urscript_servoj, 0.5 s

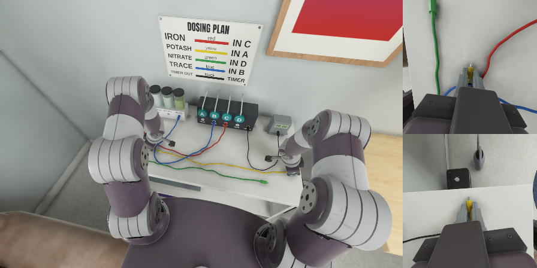R joints 10 21 54 87 -68 26 138, 401 -343 17, 5 -43 -90, -99 -11 0, 13. L joints 16 29 38 99 -81 19 140, 401 360 16, 8 36 -93, 98 -22 0, 13. Torso joints 726. Base. Camera 13 15 752, 57 12 -81, 20 -98 0
servoj([0.1797, 0.3641, 0.9416, 1.5213, -1.1920, 0.4572, 2.4070]) # right
rq_move(219) # right
servoj([0.2715, 0.5013, 0.6657, 1.7330, -1.4099, 0.3380, 2.4455]) # left
rq_move(219) # left
set_torso([0.726])
set_base([0.000, 0.000, 0.0000])

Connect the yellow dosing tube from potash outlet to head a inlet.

servoj([0.1218, 0.2529, 0.8716, 1.6460, -1.1347, 0.4592, 2.2811]) # right
rq_move(255) # right
servoj([0.2858, 0.4487, 0.5230, 1.8627, -1.3148, 0.3193, 2.2229]) # left
rq_move(254) # left
set_base([0.000, 0.000, 0.0001])
